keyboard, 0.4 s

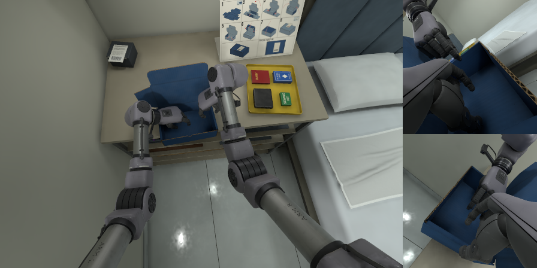R 38 679 362, 14 99 2, -97 15 -18, 25, tips 11 19 125, 23 74 126, 5 44 74, -11 40 66, -27 37 59. L -87 745 335, 32 94 9, -91 33 -26, 31, tips 12 -12 124, 23 -74 126, 5 -43 74, -11 -40 66, -27 -38 59. Base. Head -9 69. Camera 1575, 0 93 36, 100 0 0

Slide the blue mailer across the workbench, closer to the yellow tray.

R> d28 f3 w4 k4 e13 j7 z25 thumb 4 -12 0 index 1 14 0 L> r50 w2 q1 z15 thumb 4 -11 2 index 0 -6 0
